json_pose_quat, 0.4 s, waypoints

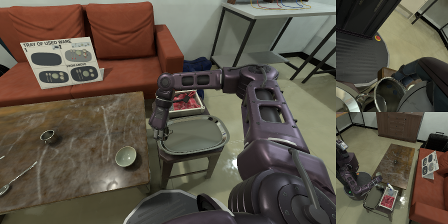R 385 -126 121, 0 0 -100, -71 70 0, 42, tips 12 12 104, 20 67 105, 5 66 105, -9 36 47, -18 35 43. Base. Head -24 49. Camera 122 -34 566, 60 -27 -75, -41 -91 0
{"arm": {"position": [0.385, -0.126, 0.121], "rotation": [0.001, -0.385, 0.923, 0.001], "gripper": 0.042, "thumb": [0.012, 0.012, 0.104], "index": [0.020, 0.067, 0.105], "middle": [0.005, 0.066, 0.105], "ring": [-0.009, 0.036, 0.047], "little": [-0.018, 0.035, 0.043]}, "base": [0.000, 0.000, 0.000], "head": [-0.420, 0.851]}

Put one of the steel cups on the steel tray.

{"arm": {"position": [0.385, -0.125, 0.121], "gripper": 0.027, "thumb": [0.013, 0.024, 0.102], "index": [0.019, 0.060, 0.105], "middle": [0.005, 0.060, 0.104], "ring": [-0.009, 0.037, 0.047]}, "base": [-0.025, -0.111, 0.015]}
